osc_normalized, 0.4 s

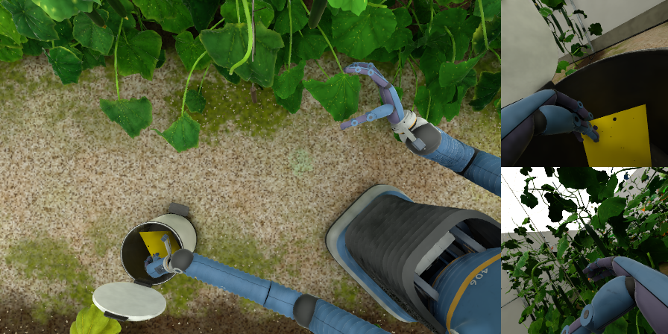R 674 -82 848, 73 69 1, 66 -70 29, 116, tips 15 -27 139, 23 111 142, 6 111 142, -11 111 137. L 757 739 256, 30 14 -94, -11 -98 -18, 0, tips 15 -31 144, 24 -45 143, 6 -44 142, -11 -43 136. Camera 700 228 1722, 3 -2 -100, -71 -71 0

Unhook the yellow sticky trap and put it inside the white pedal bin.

[0.000, 0.000, 0.000, 0.000, 0.000, 0.000, -1.00, 0.000, 0.000, 0.000, 0.000, 0.000, 0.000, 0.000, 0.000, 0.000, 0.000, 0.000, 0.000, -0.003, -0.003, 0.072, -0.011, -0.008, -0.014, 1.00, 0.006, 0.098, 0.007, 0.021, -0.075, 0.036, 0.001, -0.020, 0.008, -0.001, -0.029, 0.013]
